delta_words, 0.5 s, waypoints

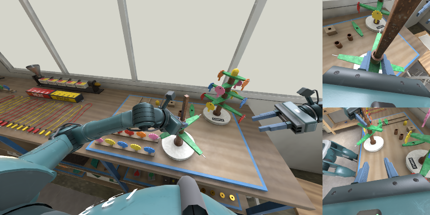R 386 319 286, -84 52 13, 16 0 99, 44. L 88 341 312, 66 61 44, 56 -1 -83, 29. Base. Camera 525, 0 64 77, 100 0 0

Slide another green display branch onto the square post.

R right 0 L left 1 down 3 away 1 tipaway 0 open 13 B500500500
